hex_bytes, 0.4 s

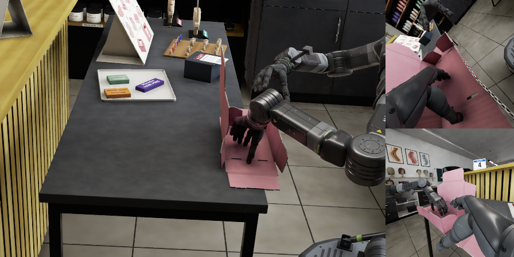R 320 710 1787, 5 55 -84, -78 -50 -37, 96, tips 15 -12 123, 21 106 124, 4 106 125, -13 107 122, -28 102 103. L 216 798 1545, -17 99 2, 5 3 -100, 96, tips 15 10 122, 20 -97 126, 4 -106 125, -12 -107 121, -28 -103 103. Base. Camera 1614, 3 43 90, 100 -7 0

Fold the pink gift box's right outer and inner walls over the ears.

6624626E495C6D44DD0008008008008008008008008008008008008008008008008057FC80C800800800269800800800800800800800800800800800800800800800800800800
